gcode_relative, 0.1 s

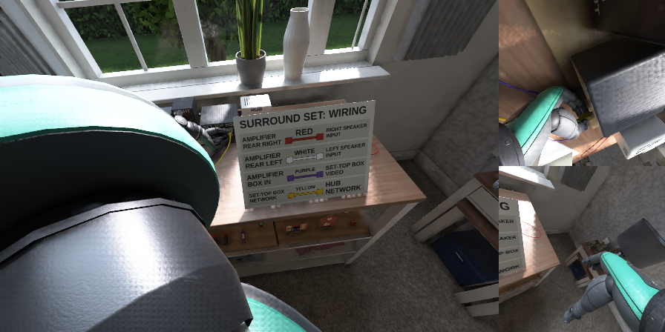R 534 -40 329, 0 0 -100, 100 0 0, 96, tips 15 -12 123, 21 106 124, 4 106 125, -13 107 122, -28 104 102. L 418 649 55, 97 -24 -8, 7 -7 100, 9, tips 14 -37 123, 23 -60 125, 6 -60 125, -10 -41 60, -22 -40 55. Base. Head 50 46. Camera 83 62 589, 39 53 -75, 76 -64 -6

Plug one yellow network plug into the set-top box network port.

T2 G91 G1 X0.8 Y0.7 Z0.2 A0.0 B0.0 C0.0 S0.0
T2 M100 (ring) 0.0 -0.1 -1.9
